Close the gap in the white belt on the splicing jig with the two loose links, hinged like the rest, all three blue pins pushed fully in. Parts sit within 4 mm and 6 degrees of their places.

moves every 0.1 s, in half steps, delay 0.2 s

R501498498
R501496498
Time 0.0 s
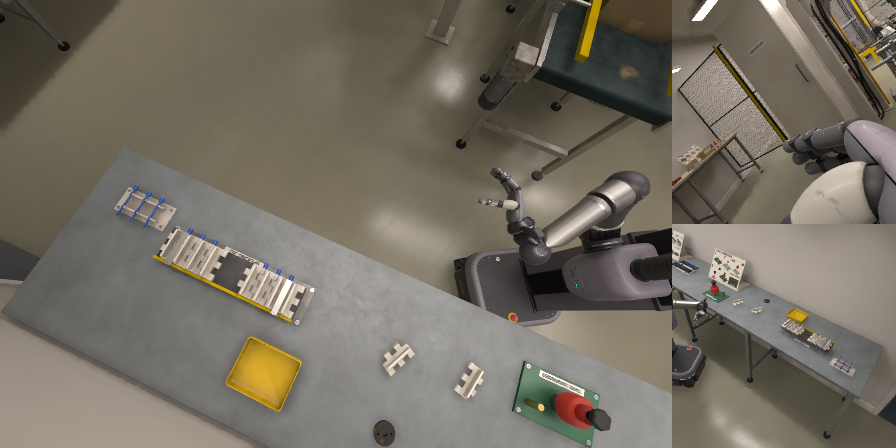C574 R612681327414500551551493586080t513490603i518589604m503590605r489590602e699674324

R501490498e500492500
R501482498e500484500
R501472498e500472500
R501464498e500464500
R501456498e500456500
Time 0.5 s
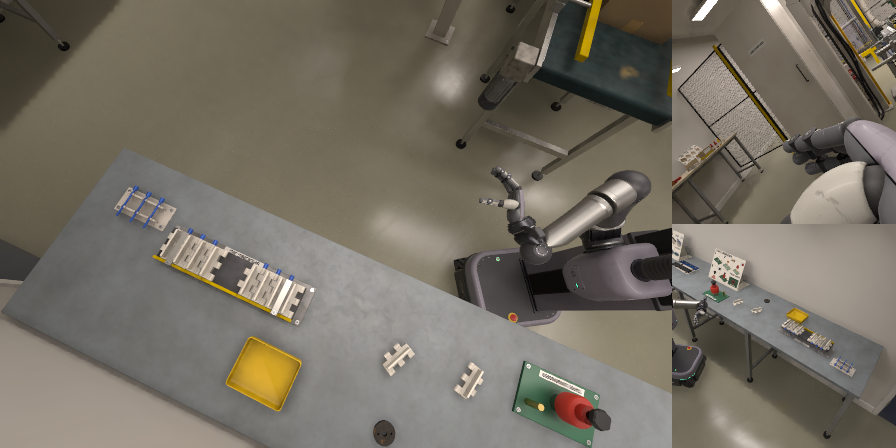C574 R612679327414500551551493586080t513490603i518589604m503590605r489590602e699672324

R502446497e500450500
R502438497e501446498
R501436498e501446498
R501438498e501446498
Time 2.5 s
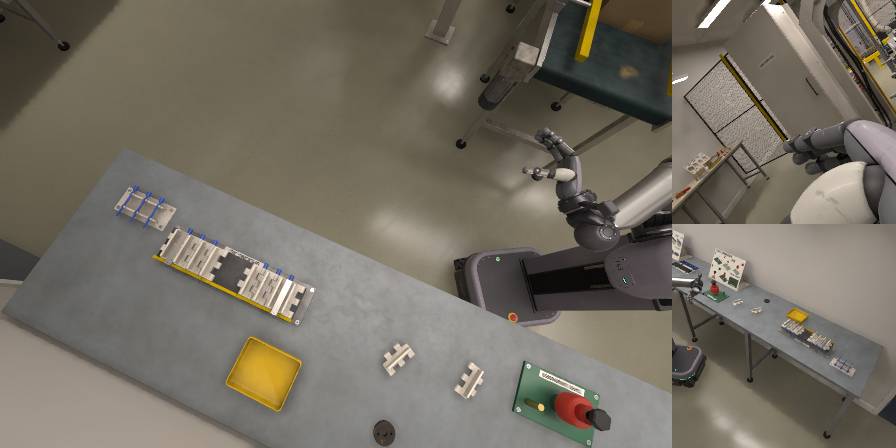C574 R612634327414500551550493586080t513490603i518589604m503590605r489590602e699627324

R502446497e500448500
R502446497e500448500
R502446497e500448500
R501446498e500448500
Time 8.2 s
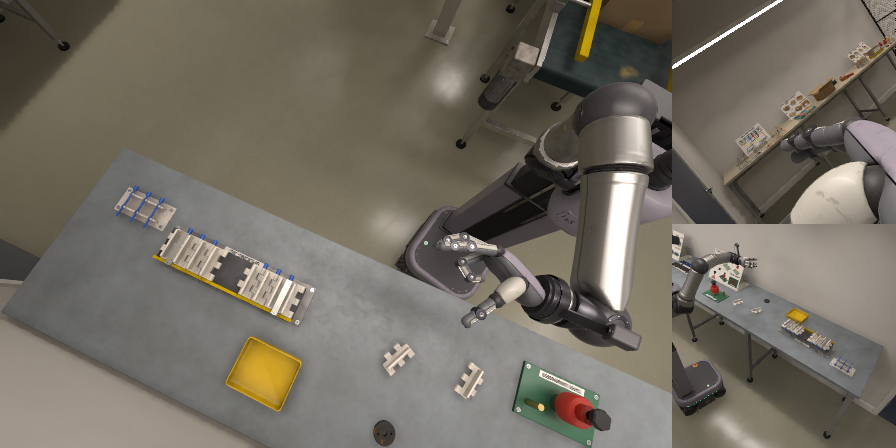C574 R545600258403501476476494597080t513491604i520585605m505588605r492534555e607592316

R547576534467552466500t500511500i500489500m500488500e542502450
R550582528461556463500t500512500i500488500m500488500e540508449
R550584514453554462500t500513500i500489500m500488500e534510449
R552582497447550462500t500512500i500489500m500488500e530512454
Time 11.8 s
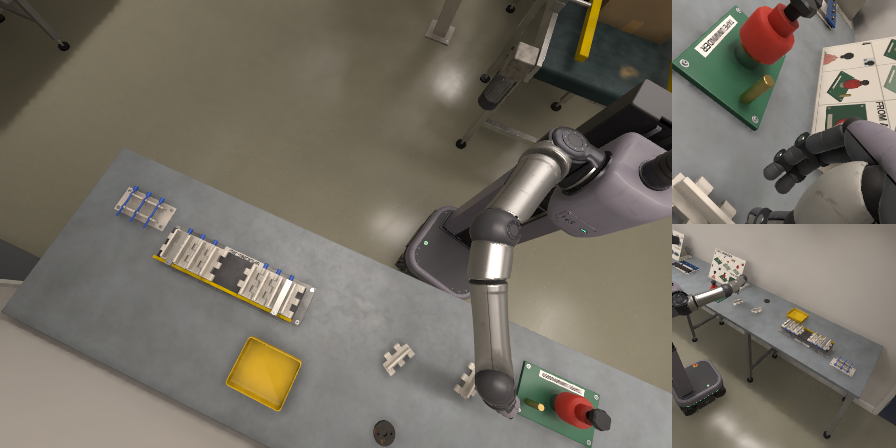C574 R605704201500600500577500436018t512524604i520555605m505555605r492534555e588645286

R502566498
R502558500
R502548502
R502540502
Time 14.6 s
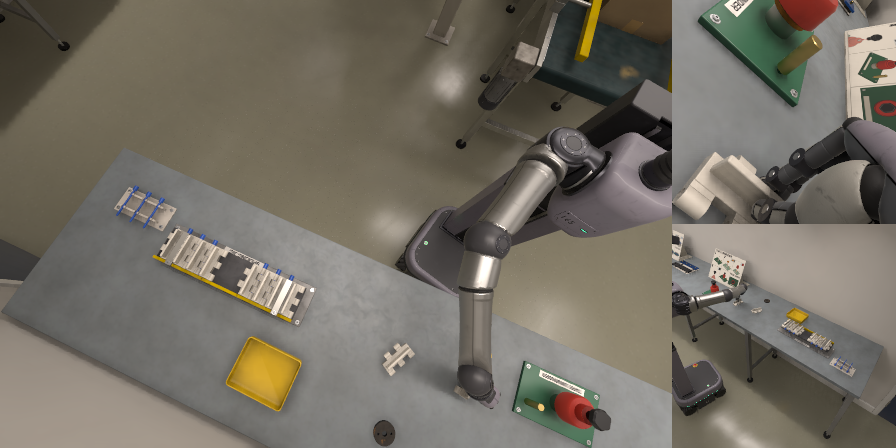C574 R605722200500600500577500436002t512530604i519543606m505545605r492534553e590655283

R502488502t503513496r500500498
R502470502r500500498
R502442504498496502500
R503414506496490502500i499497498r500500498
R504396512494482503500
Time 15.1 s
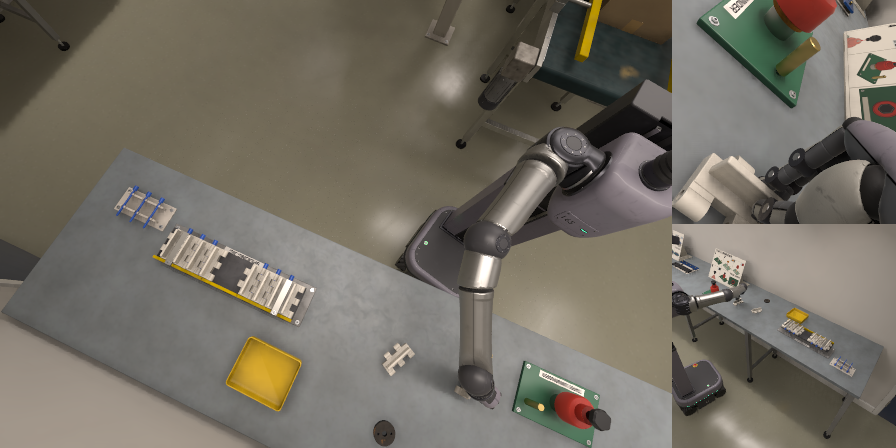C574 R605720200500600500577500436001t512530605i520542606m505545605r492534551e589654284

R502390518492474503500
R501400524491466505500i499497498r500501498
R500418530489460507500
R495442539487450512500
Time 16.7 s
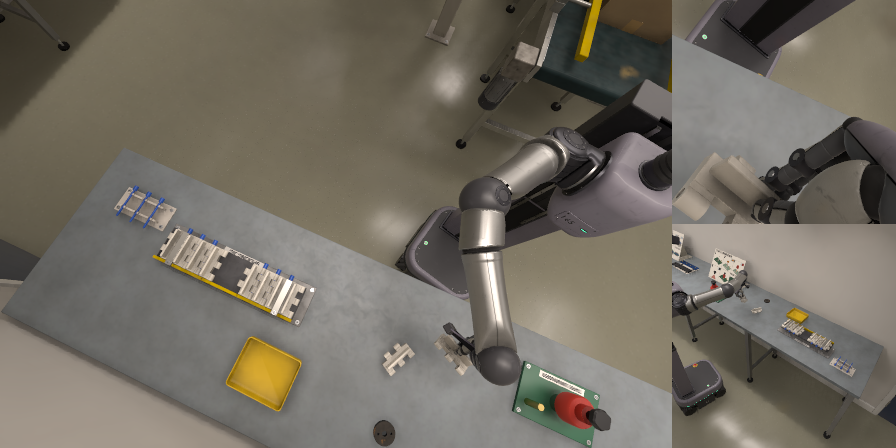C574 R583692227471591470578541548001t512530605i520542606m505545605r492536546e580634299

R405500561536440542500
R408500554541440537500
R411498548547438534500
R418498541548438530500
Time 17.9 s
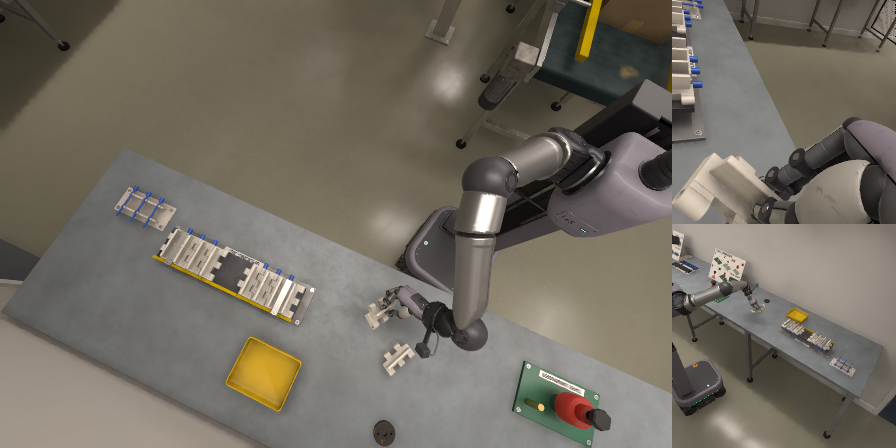C574 R541692250454586478459501591001t512530605i520542606m505545605r492536546e579627306

R480498456507426509500
R487498457505438507500
R491498463503452506500
R495498474501468504500
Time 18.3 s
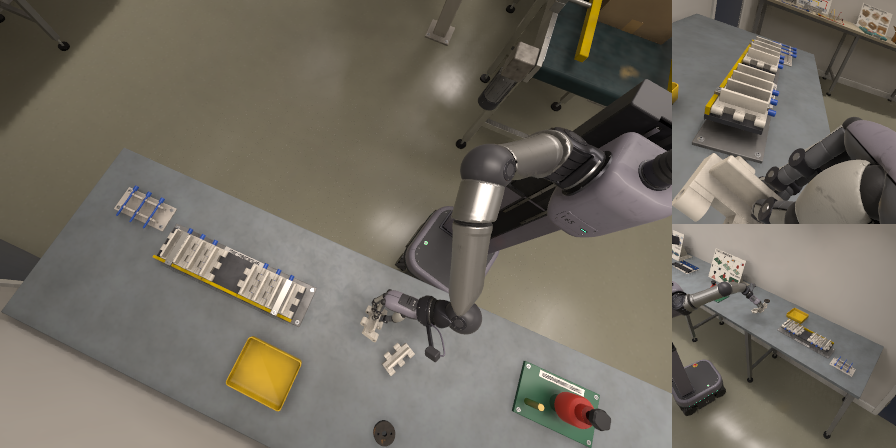C574 R536692244461586466423490563001t512530605i520542606m505545605r492536546e577625311

R498496486
hold
hold
R504498499
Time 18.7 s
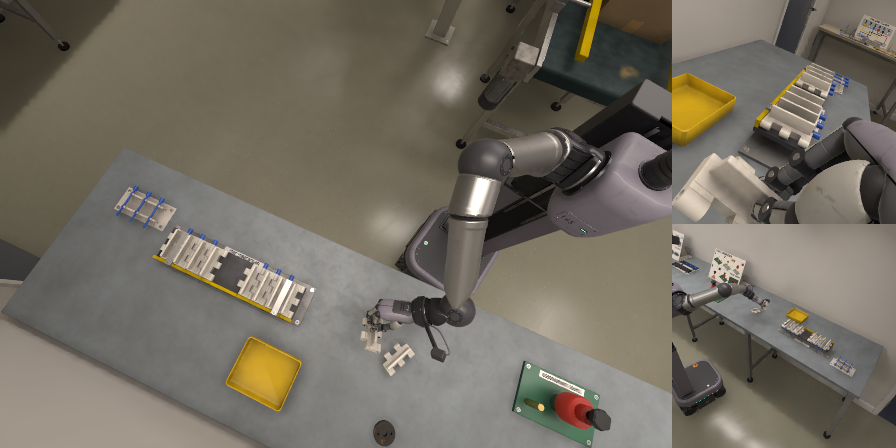C574 R534692239468585459411487543001t512530605i520542606m505545605r492536546e576625314

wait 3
R504498499
hold
hold
B501498500
B502492500
B505482500
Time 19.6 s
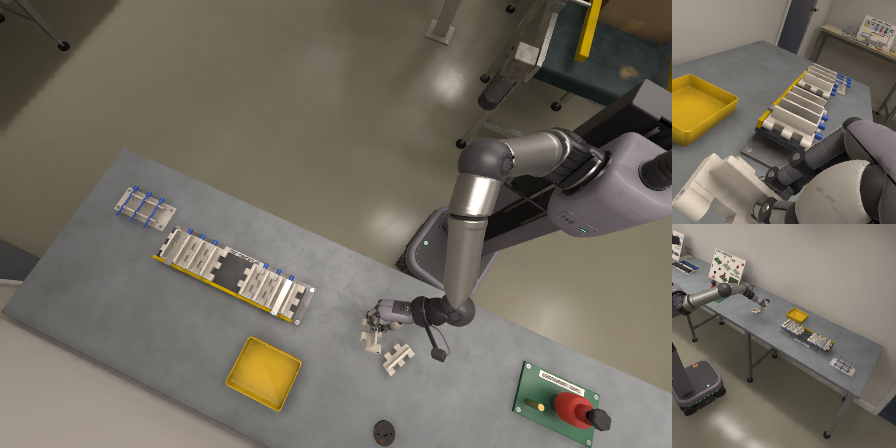C574 R534692239468585459411487543001t512530605i520542606m505545605r492536546e576625314

B507472500
B510463499
B512454499
B514447499
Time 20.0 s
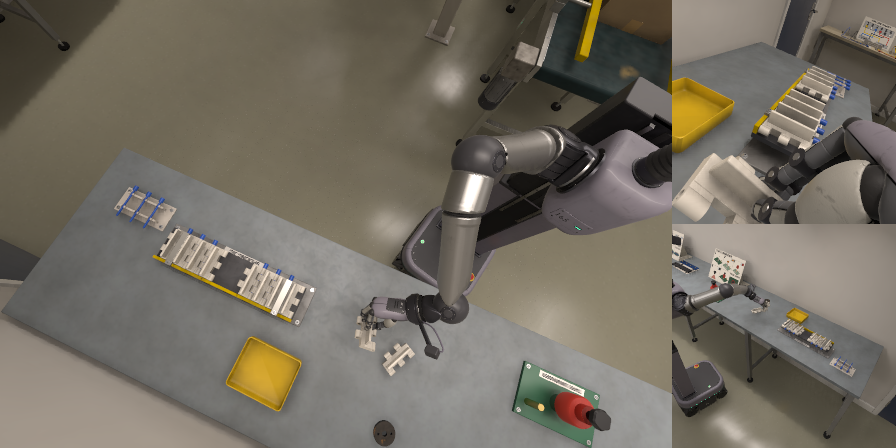C574 R527692242468585459411487543001t512530605i520542606m505545605r492536546e567625318

B516441499
B517436499
B518432499
B518430499
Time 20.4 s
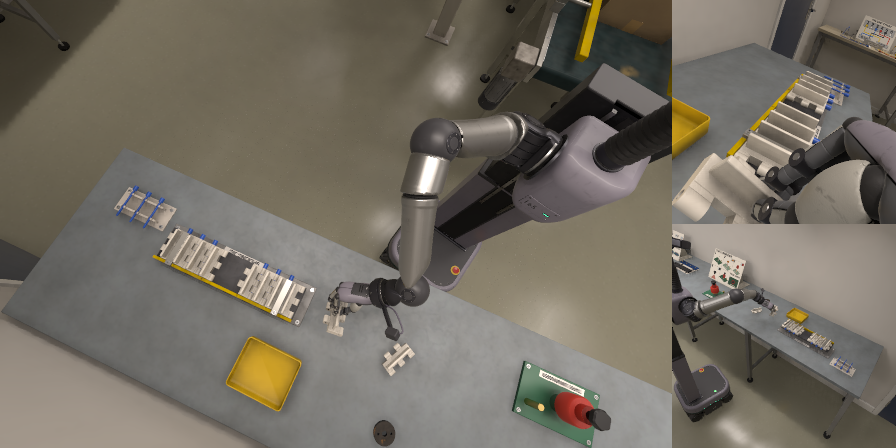C574 R505692252468585459411487544001t512530605i520542606m505545605r492536546e544625328

Rt504515495i498496498m500496498 B519429499
B519430499
B518432499
B517435499
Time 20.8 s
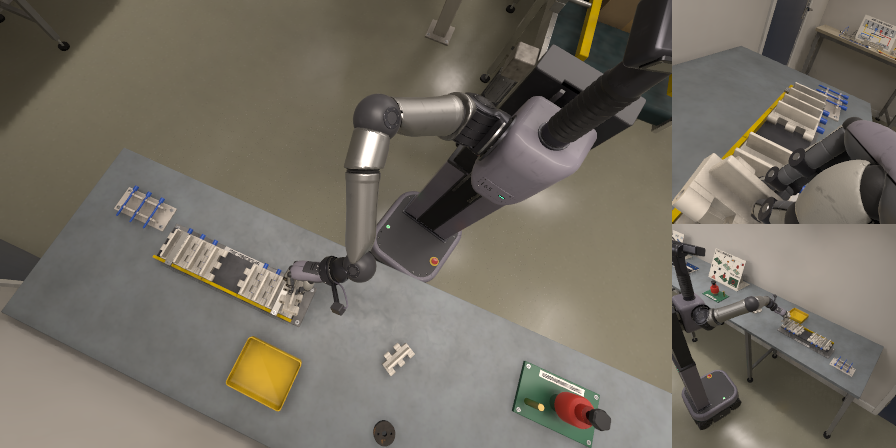C574 R481692262468585459411488544001t512530605i520542606m505545605r492536546e524625337

B516439499
B515446499
B513453499
B510461500
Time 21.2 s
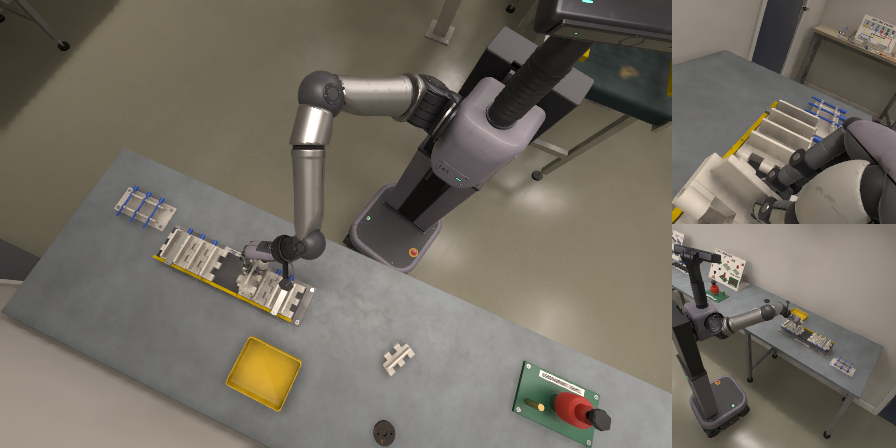C574 R452692275468585459411488544001t512530605i519543606m505545605r492536546e493625351

B508469500
B505479500
B503489500
hold
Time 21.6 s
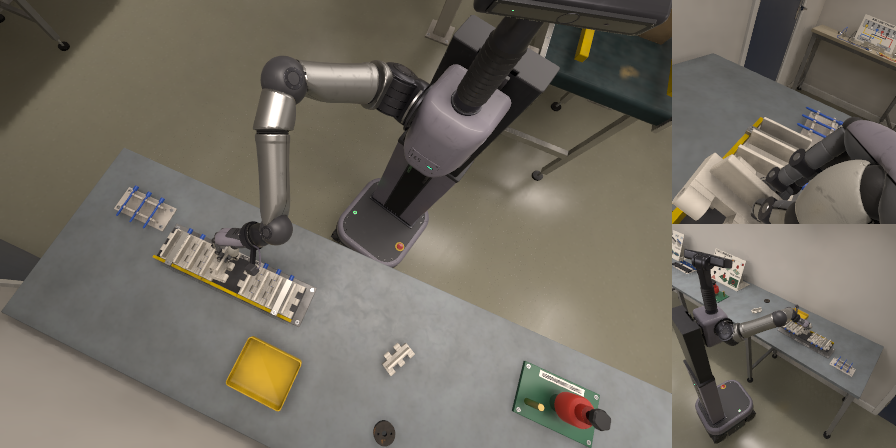C574 R438692282468585459411488544001t512530605i519543606m505545605r492536546e481625356

hold
hold
hold
R498500502502500500500
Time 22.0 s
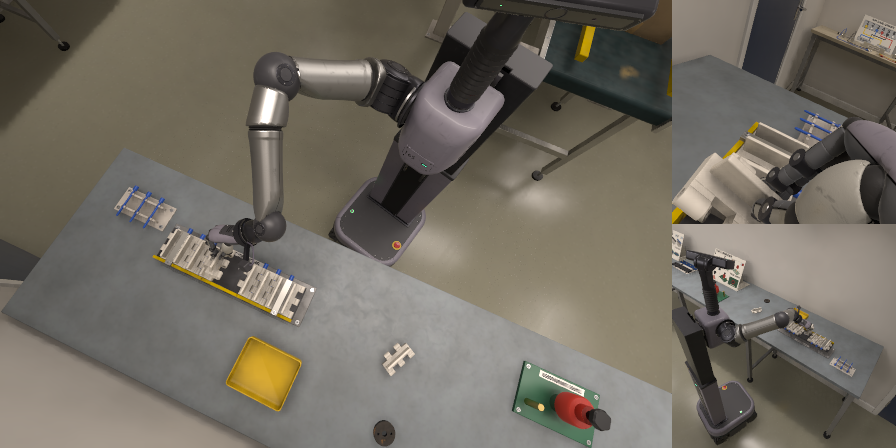C574 R437692282468585459411487544001t512530605i519543606m505545605r492536546e480625357

R497500496509502493500
R496504488520506485500
R494506483529508478500
R493510481535508473500
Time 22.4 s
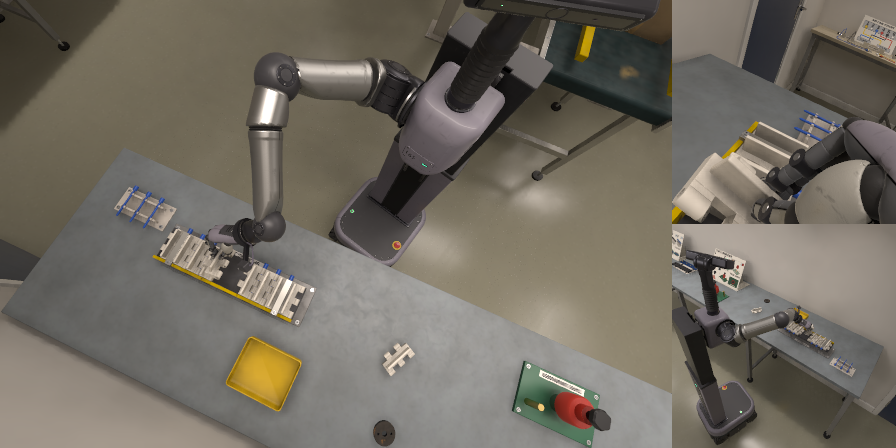C574 R436692282469587462411488544001t512530605i519543606m505545605r492536546e480625355

R491512481536508471500
R489514481536510471500
R489520481537510473500
R492528483533508475500
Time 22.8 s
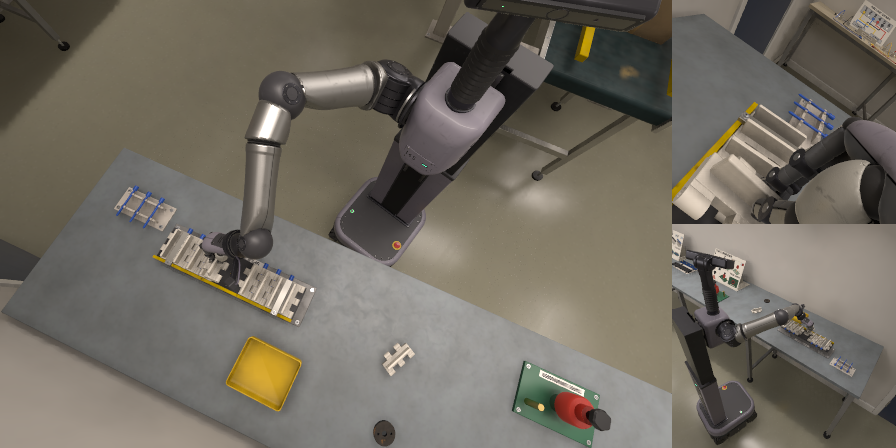C574 R435694280480596479412492547001t512530605i519543606m505545605r492536546e482628347

R496536488524504481500
R501540494
R502534500
R502524502
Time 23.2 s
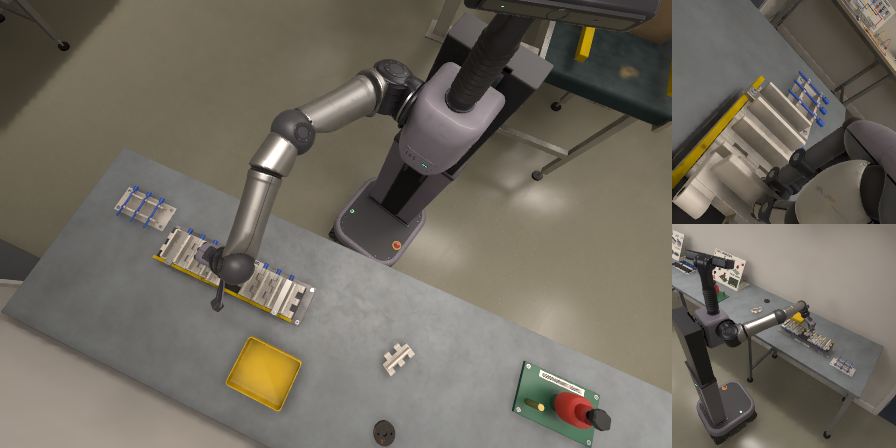C574 R434699278496600499413497550001t512530605i519543606m505545605r492536546e487639334

hold
R502504500
hold
Rt502515495i500496498
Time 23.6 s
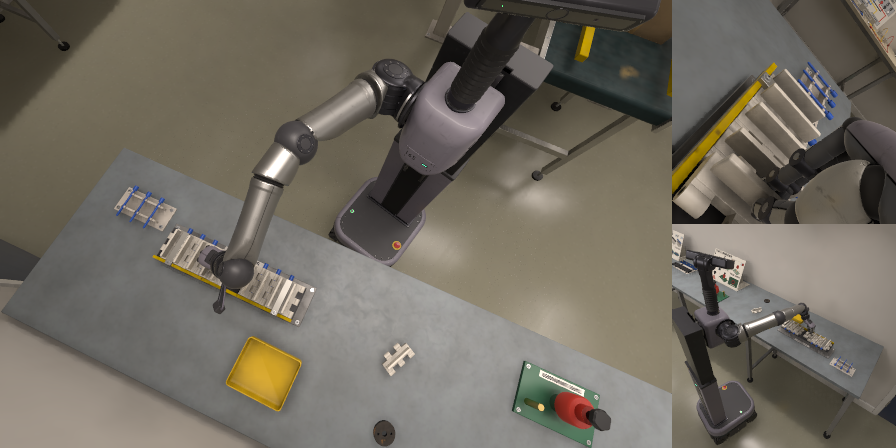C574 R434705278497600500413497550001t512530605i519543606m505545605r492536546e488643332

hold
hold
hold
R502496502
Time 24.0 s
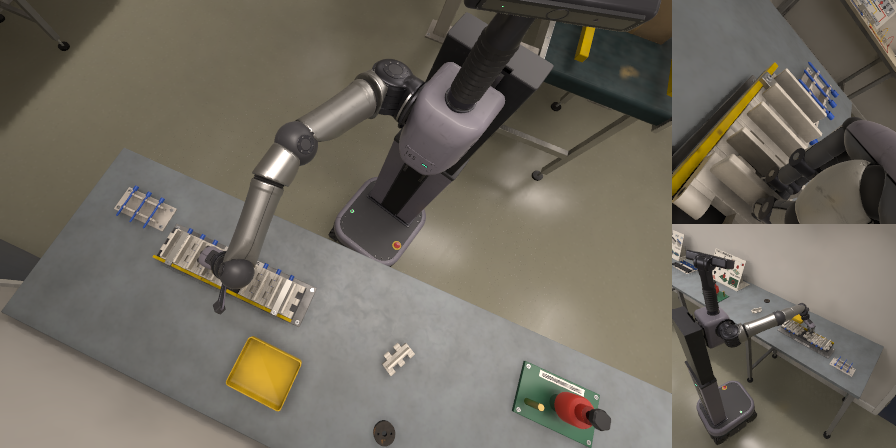C574 R434705277497600500413497550001t512530605i520543606m505545606r492536546e488643332

hold
hold
R502496502502504500500
R504498501504508499500
R506502499504508499500
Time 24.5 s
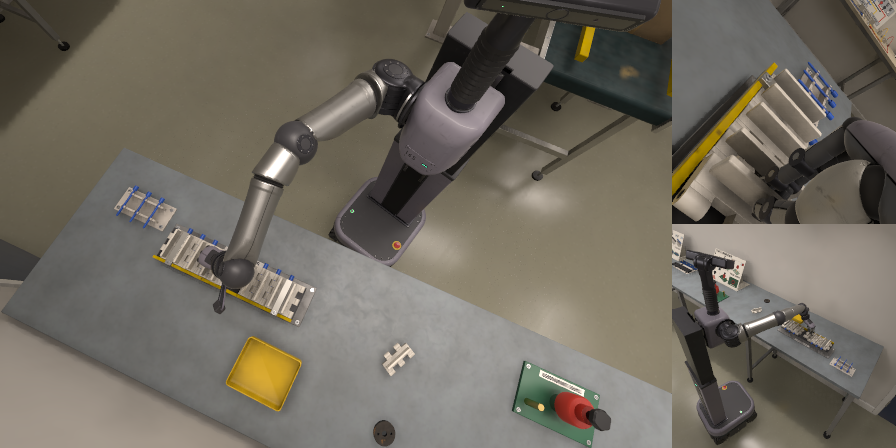C574 R434705278497600500413497550001t512530605i520543606m505545606r492536546e488643333

R506506499504506499500
R504510499
R504512499
R502514500
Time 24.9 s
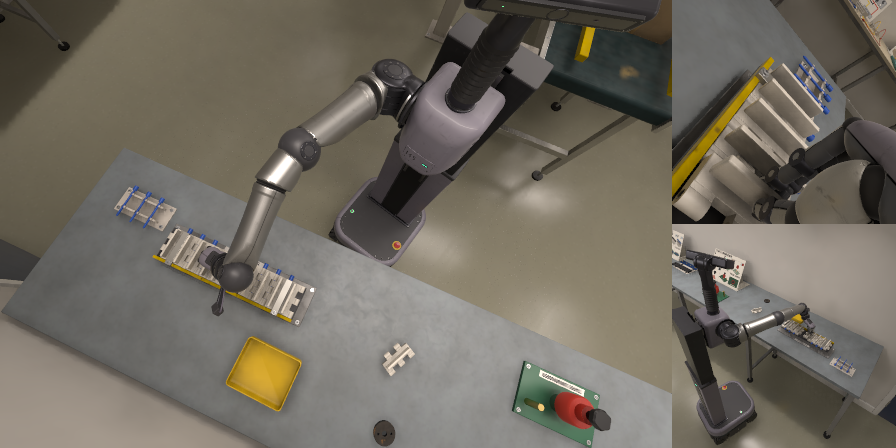C574 R434706278498600503416496554001t512530605i520543606m505545606r492536546e490646330

R502516502
hold
hold
hold
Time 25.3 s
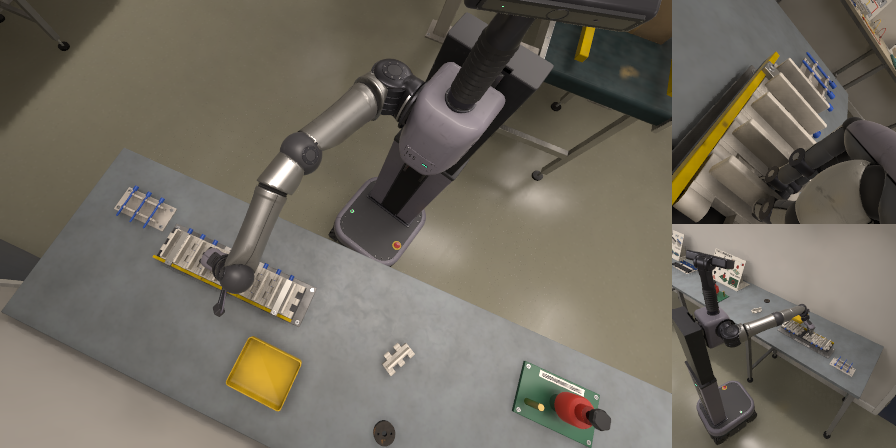C574 R434709278498600503416496554001t512530605i520543606m505545606r492536546e490648329

hold
Rt502508498i499498499m500497499
Rt500501500i500501500m500499500
Rt500499500i500502501m500502500
Rt500498500i500503501m500503500
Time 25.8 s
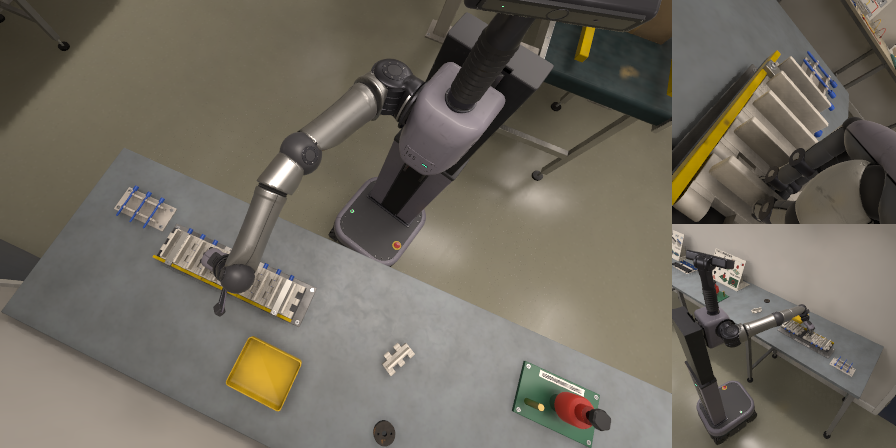C574 R434709278498600503416496554002t512530605i520543606m505546606r492536546e490648329

Rt500497500i500507502m500505500
Rt501494500i500510500m500507500r500499502
Rt501495499i500509499r500498505
Rt501499500r500497505
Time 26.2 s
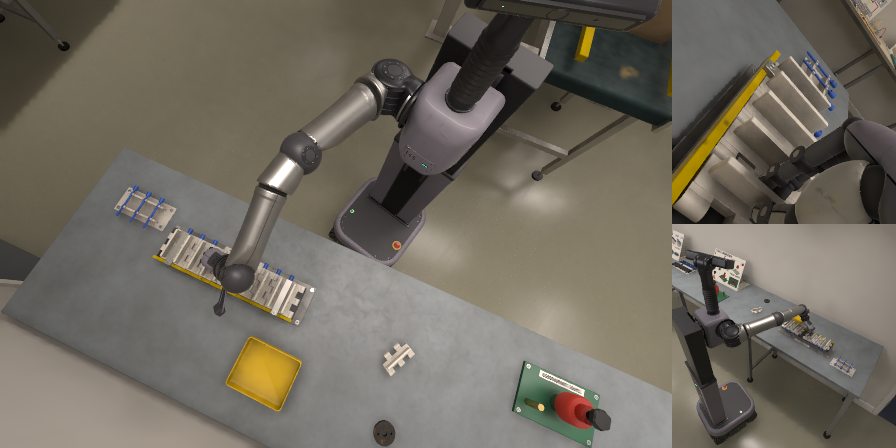C574 R434709278498600503416496554011t512526605i520549607m505550606r492536547e490648329

Rt500502500i500502499m500501500r500498505
Rr500500505
hold
hold
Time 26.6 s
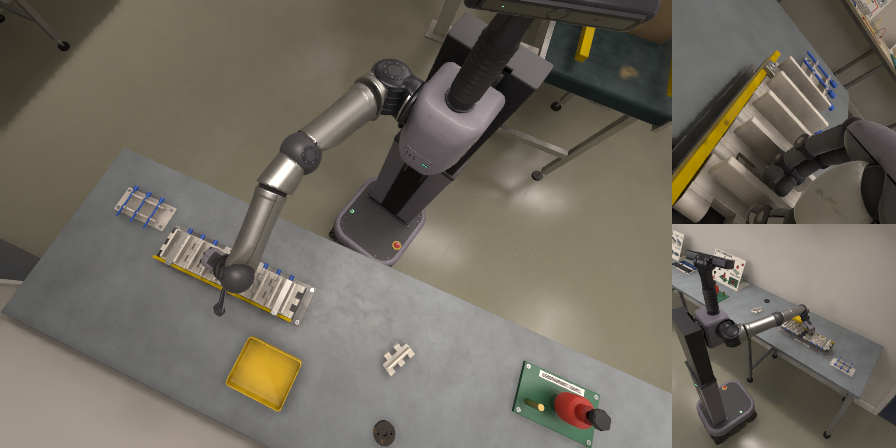C574 R434709278498600503416496554016t512525605i519554605m505554606r492533553e490648329

R507480505
R511460509498500502500t500497500i500503500m500503500
R525438509491504507500
R543430502482510513500
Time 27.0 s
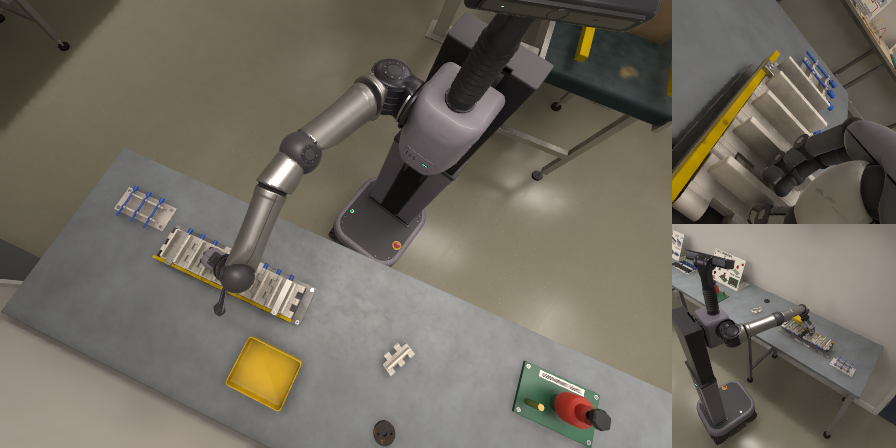C574 R434708278498600503416496554015t512526605i519553605m505554606r492534555e490647330

R562432494474516516500
R573440488468520520500
R579458485467522523500
R580472483467522525500
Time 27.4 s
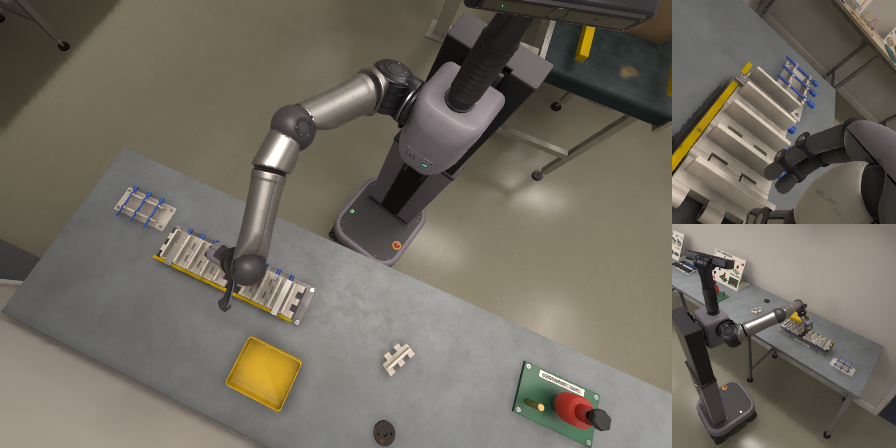C574 R443695277488599490420497560021t512523605i519556605m505557606r492534555e487632337

R582486483467522525500
R582494481467522527500
R582500481468522529500
R580502481470522528500
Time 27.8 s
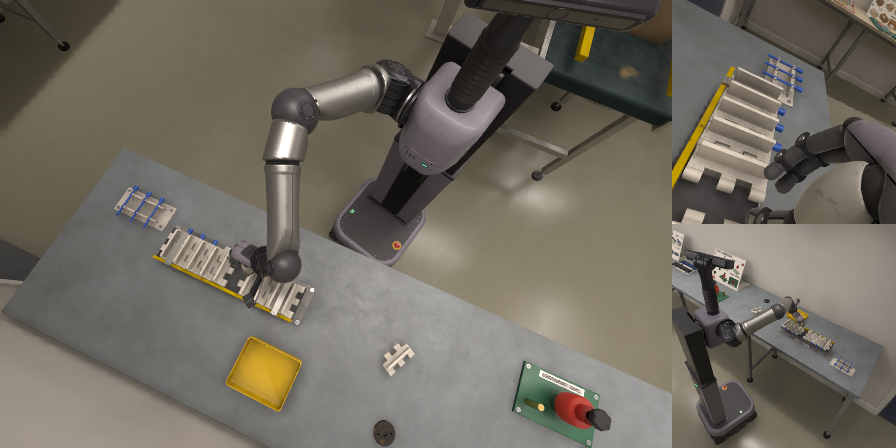C574 R454692274473593476428498570021t512523605i519556605m505557606r492534555e489626339

R571502484473518526500
R557500488479514521500
R535500493487510512500
hold
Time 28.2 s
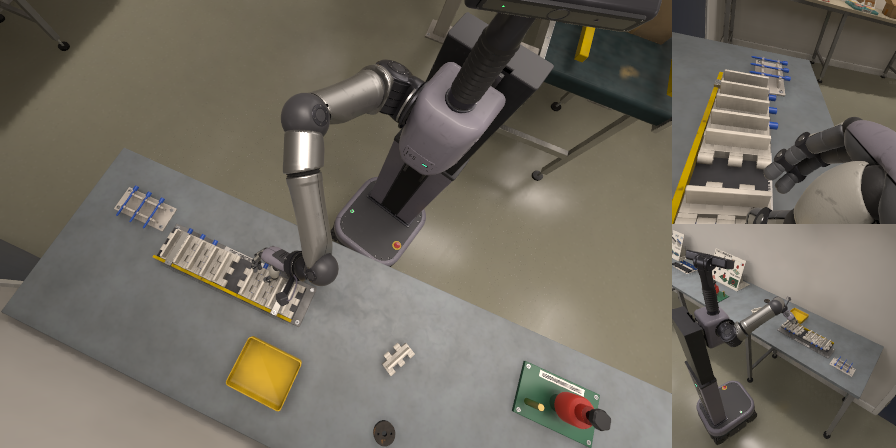C574 R466692271455582464437500578021t512523605i519556605m505557606r492534555e493624334

hold
R500498500500500500500
hold
R502498500
B499505500
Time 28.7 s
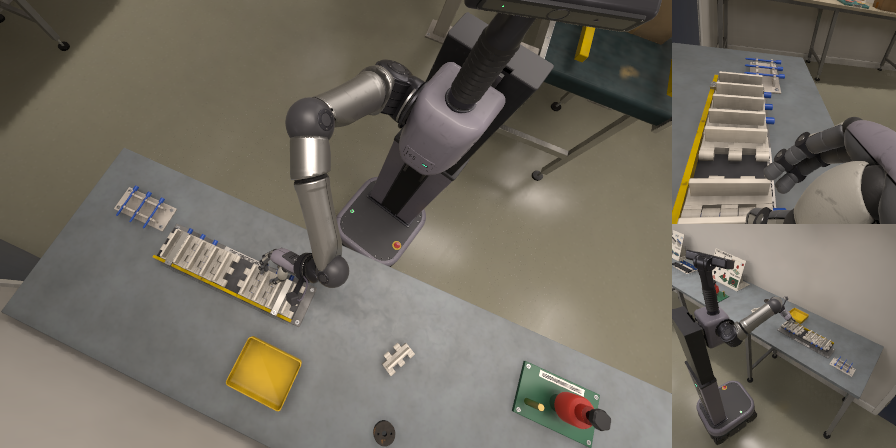C574 R469692270451579463440500580021t512523605i519556605m505557606r492534555e496624332

B496513500
B493523500
B491532500
B489540501
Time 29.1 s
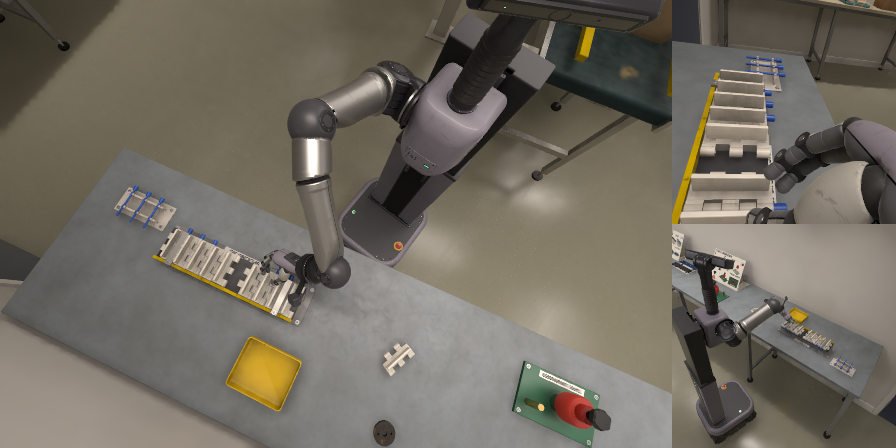C574 R471692269451579463440501580021t512523605i519556605m505557606r492534555e498624331

B487548501
B485555501
B483561500
B481565500
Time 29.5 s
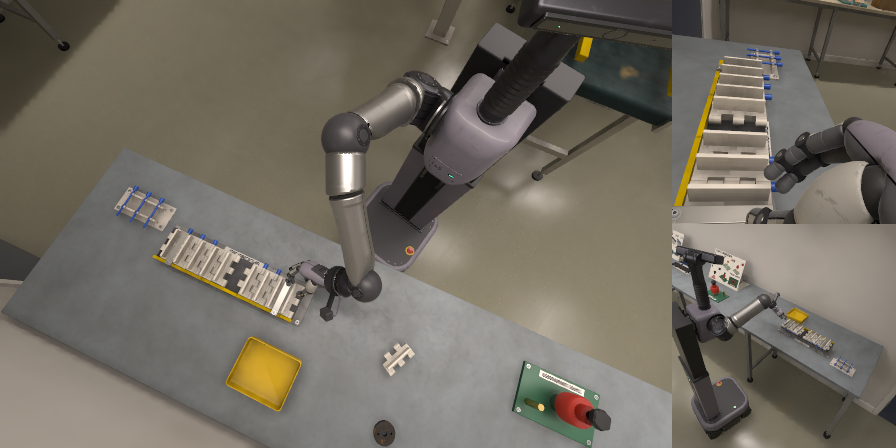C574 R491692260451579463440501580021t512523605i519556605m505557606r492534555e518624322

B480568501
B480570501
B480571501
B481570501
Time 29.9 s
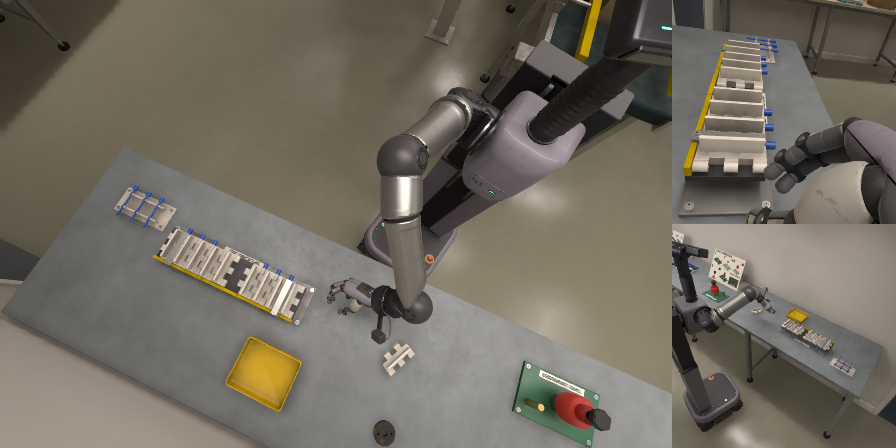C574 R518692249451579463439500580021t512523605i519556605m505557606r492534555e545624311

B481568501
B482564500
B483560500
B485554501
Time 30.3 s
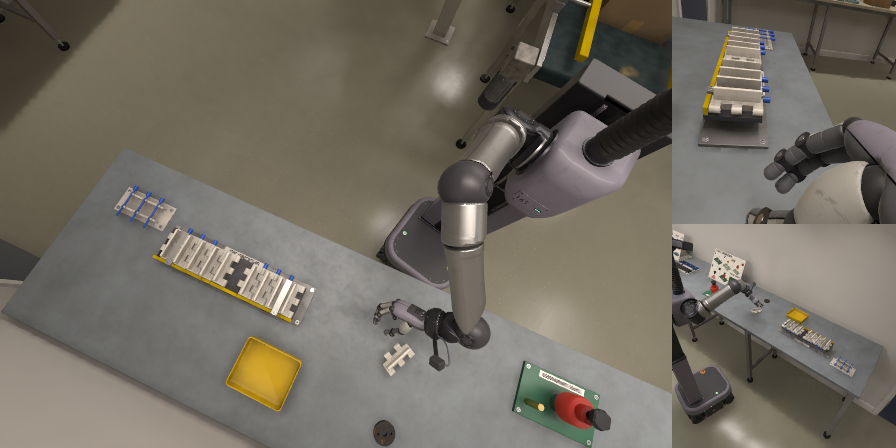C574 R542692238451579463439500579021t512523605i519556605m505557606r492534555e565624302

B487547501
B489539500
B492530500
B494521500
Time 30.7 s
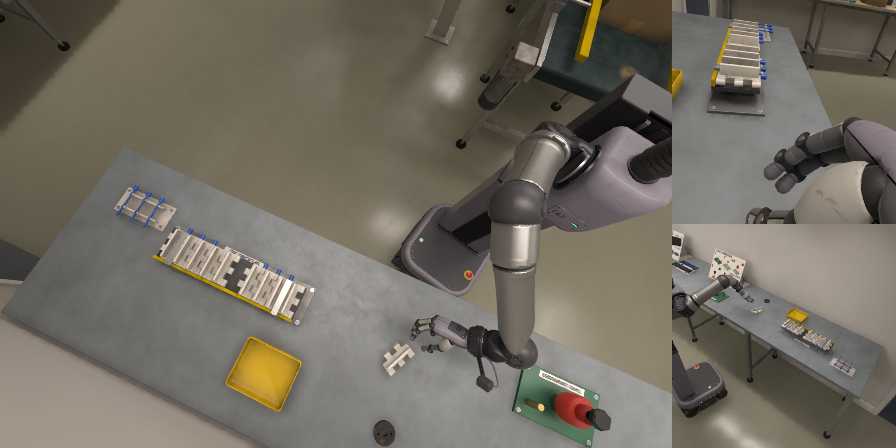C574 R565692229451579463439500579021t512523605i519556605m505557606r492534555e590624291

B497512500
hold
hold
hold
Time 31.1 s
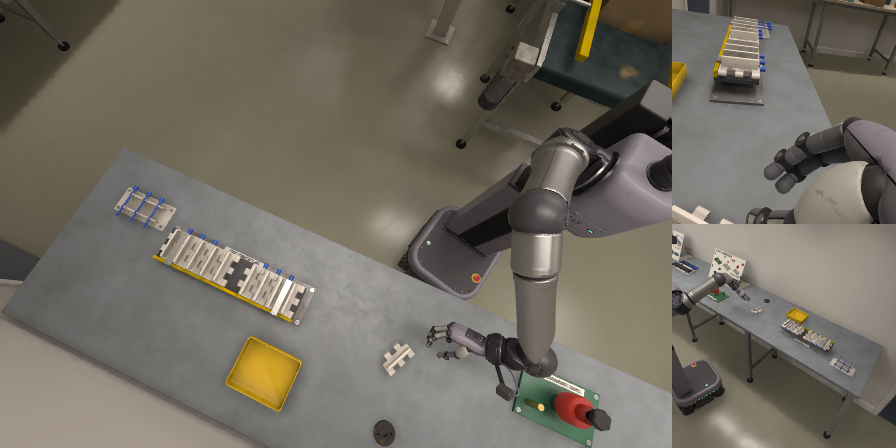C574 R570692226451579463439500579021t512523605i519556605m505557606r492534555e596624289

hold
hold
hold
hold
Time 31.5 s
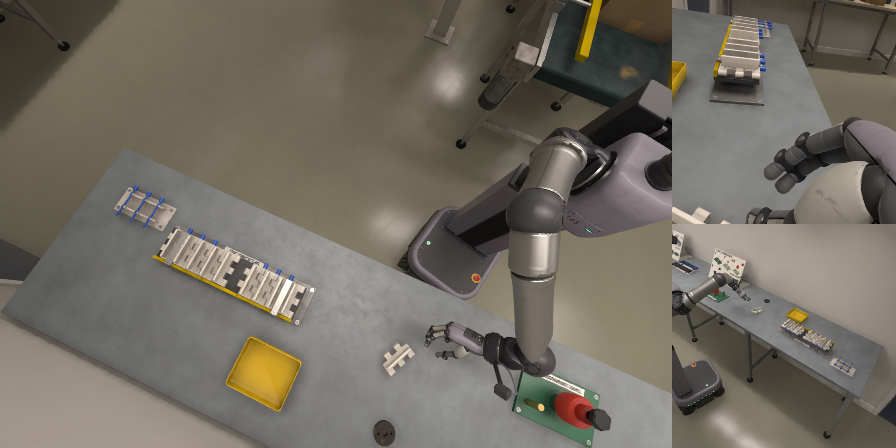C574 R570692226451579462439500579021t512523605i519556605m505557606r492534555e596624289

hold
R498518502
R496540503
R493566505
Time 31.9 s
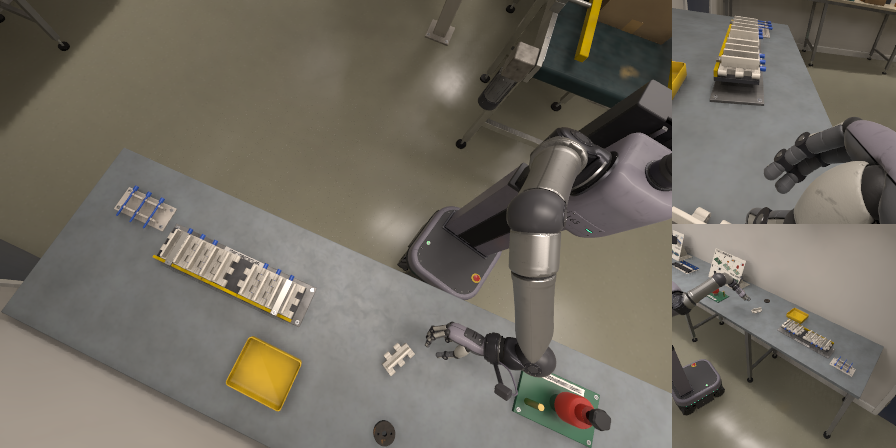C574 R570692226451579462439500579021t512523605i519556605m505557606r492534555e596624289

R491580505
R491574505
R494558503
R498532502
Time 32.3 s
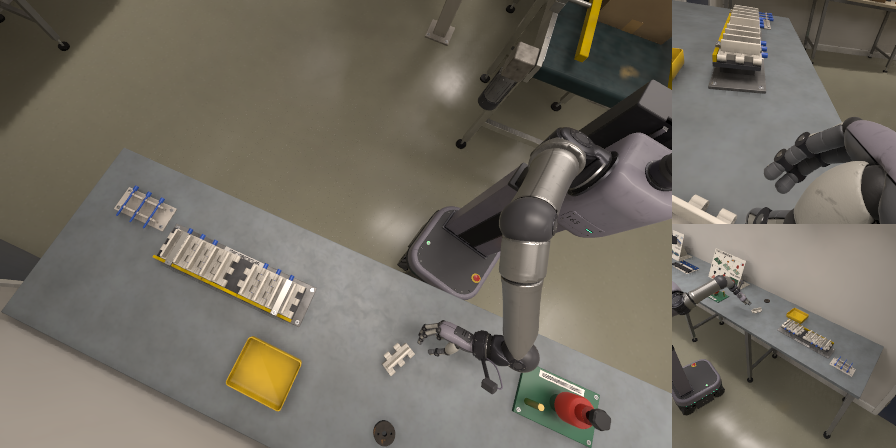C574 R568703227451579463439500579021t512523605i519556605m505557606r492534555e595629287

hold
hold
hold
R491510491t501503499i500499499m500498499
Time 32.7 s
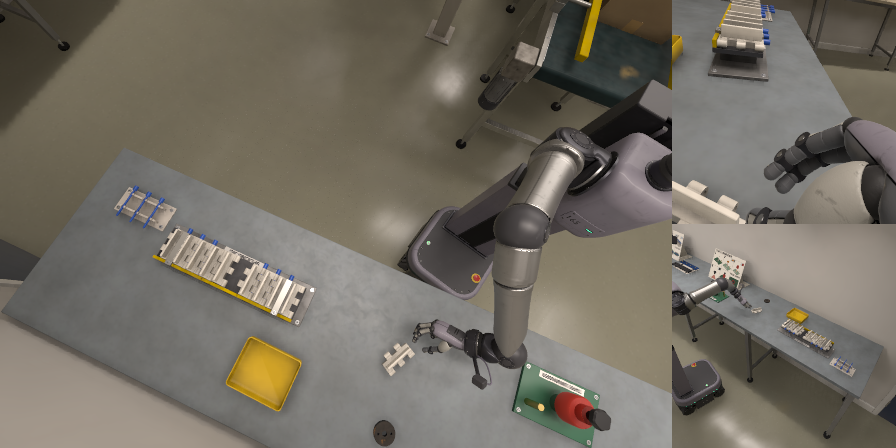C574 R567709227451579462439500579021t512523605i519556605m505557606r492534555e595634285

R479522481t500502500i500498500
R468538468
R461544463m500499500
R463544464
R466536470
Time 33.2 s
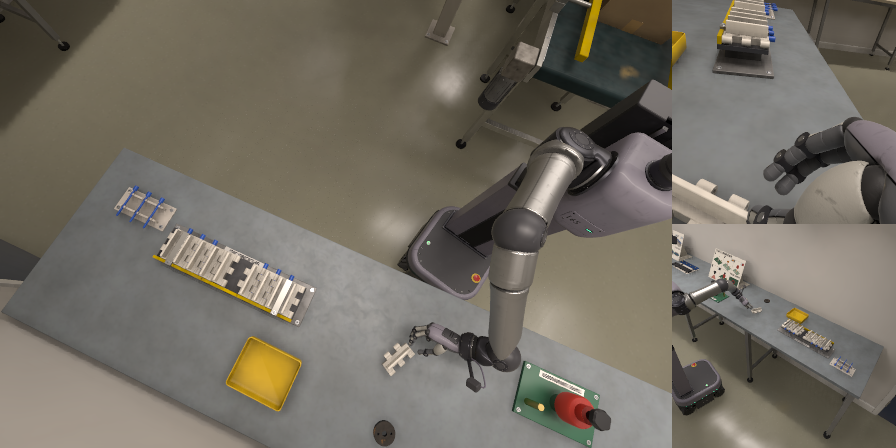C574 R563714224451579463439500580018t512524605i519555605m505555605r492534555e596640282

R473530477
R478522483
R489514489
R495506495
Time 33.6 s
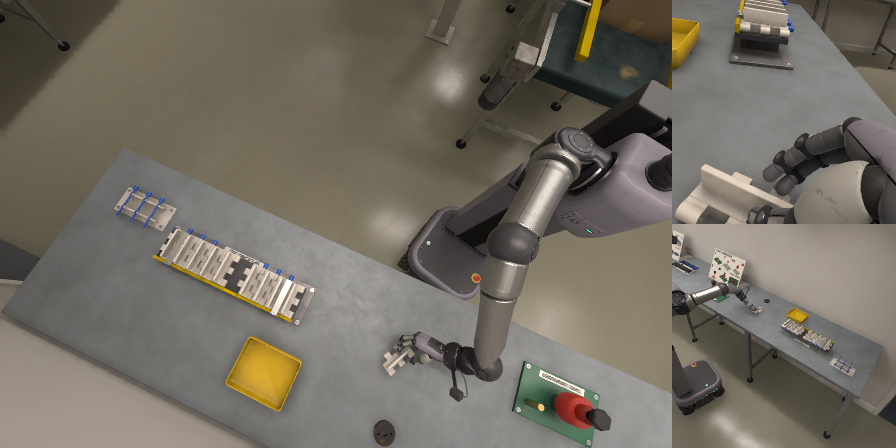C574 R557720219451579463439500580017t512524605i519554605m505554605r492534555e598649279

hold
hold
hold
Rt500506500i500495500m500495500
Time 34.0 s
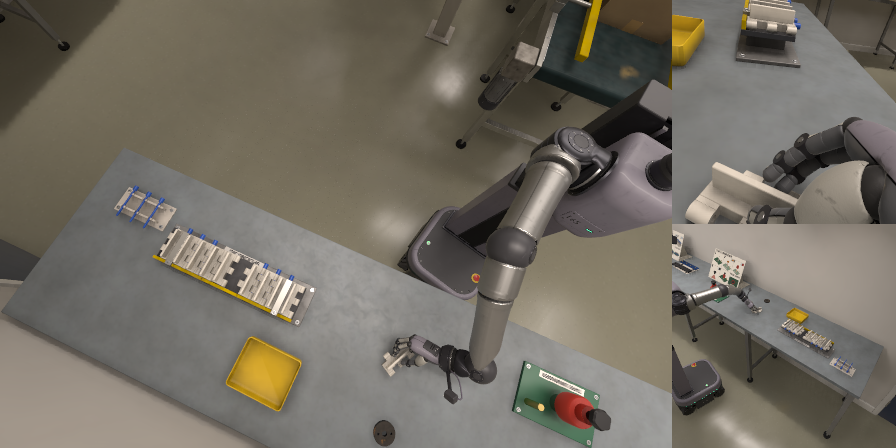C574 R556721218451579463439500579017t512524605i519554605m505554605r492534555e599650279

hold
Rt500506500i500494500m500495500
Rt500506500i500494500m500495500
Rt500506500i500494500m500495500
Ri500494500m500495500
